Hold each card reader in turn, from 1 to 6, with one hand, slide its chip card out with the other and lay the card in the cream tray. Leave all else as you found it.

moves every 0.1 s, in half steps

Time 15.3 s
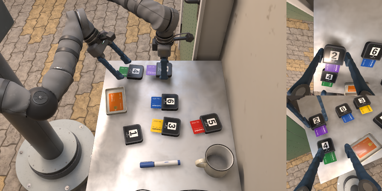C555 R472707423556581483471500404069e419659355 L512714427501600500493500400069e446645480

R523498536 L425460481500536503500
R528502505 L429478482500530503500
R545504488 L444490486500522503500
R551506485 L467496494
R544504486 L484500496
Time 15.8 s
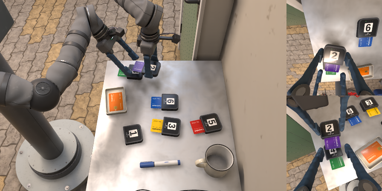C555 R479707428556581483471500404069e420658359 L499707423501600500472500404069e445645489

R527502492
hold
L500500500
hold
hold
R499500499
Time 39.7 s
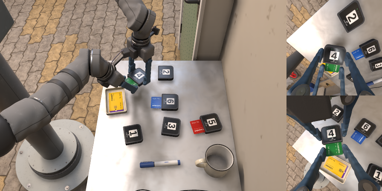C555 R477706403535588534570500428053e413628312 L486707413491599491570500428069e448630489

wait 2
R496498496
R487498488
R474496475
R459494461
R451492453
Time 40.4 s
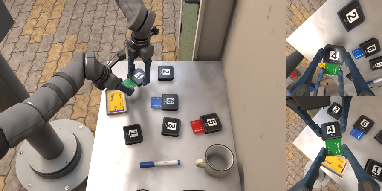C555 R473706399535587534569500428052e411628308 L486707413491599491570500428069e448630489

R451492453
R461492463
R477496478
hold
hold
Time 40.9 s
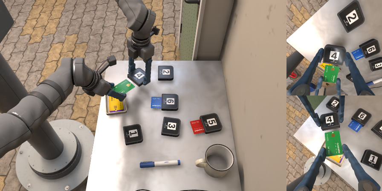C555 R466704393535587534570500428052e405627300 L486707413491599491570500428069e448630489

hold
hold
R500500497500494500500 L499500504500506500500
R498502496497486500500 L496500510501514499500
R497504492496474502500e497490497 L495502520501526496500
R497504489493466502500 L492502526501534496500
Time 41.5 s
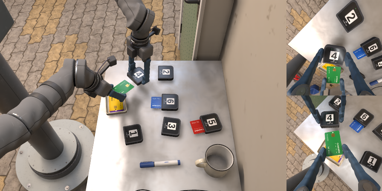C555 R466705393531588535576499435052e405626300 L486707415492599493562499422069e448630490

R497506486492460503500 L492504531501540496500
R495508485490456504500 L489506531501544496500
R494510486490454504500 L489508534503546494500
R494512489492454503500 L489508534503544494500
R494514489492456503500 L489510531503544494500
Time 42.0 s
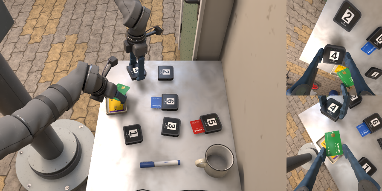C555 R465707390517591537593498462052e405626300 L484709422494600496535498406069e446632496

R496514490492456503500 L491512530503544494500
R497514492490456504500 L492516528503546494500
R496516493490456504500 L494518527503544494500
R496518493492456503500 L493522524503544494500
R496518496492456503500 L493526519503542494500
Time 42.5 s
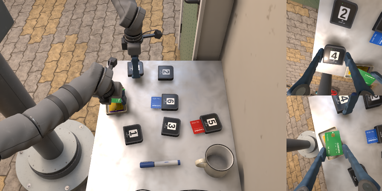C555 R464710388503594535600499494052e408629304 L482712428498600499503499400069e445635501

R498516496492460503500 L495530514501538496500
R499514499493466502500 L497534509501530496500
R499518499494478500500 L499532504500520497500
R499522499 L499528501
R500520500 L500520500
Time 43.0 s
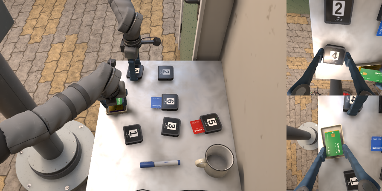C555 R464714388496595530599500513052e411632308 L482719429500600500485500401069e444639503

hold
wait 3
R500500500500500500513 L500500500500500500513
hold
hold
hold
